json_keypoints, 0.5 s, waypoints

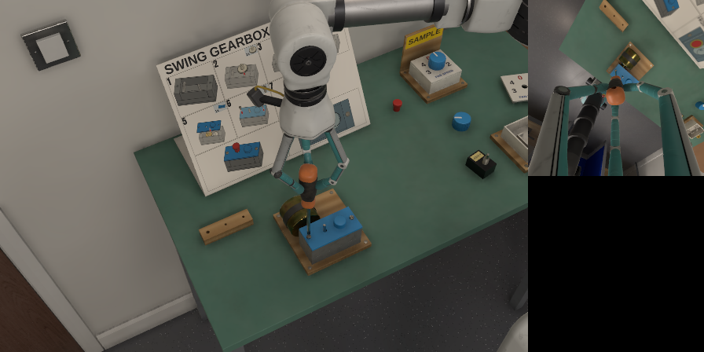R 475 86 249, -2 -2 -100, 17 -99 1, 25, tips 0 -22 198, 17 11 198, -13 5 198. Base. Camera -60 374 1055, 57 -22 -79, -44 -89 -7
{"arm": {"points": [477.7, 88.0, 368.9, 471.0, 108.1, 248.7, 478.5, 64.1, 249.2], "thumb": [0.0, -22.0, 198.4], "index": [16.9, 11.2, 198.3], "middle": [-12.9, 5.2, 197.7]}, "base": [0.0, 0.0, 0.000]}

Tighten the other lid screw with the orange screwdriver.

{"arm": {"points": [479.5, 88.6, 368.7, 465.7, 86.1, 248.6, 495.0, 84.8, 248.9], "thumb": [0.0, 6.0, 188.4], "index": [-12.1, -14.8, 182.3], "middle": [9.2, -9.8, 187.7]}, "base": [0.0, 0.1, 0.000]}
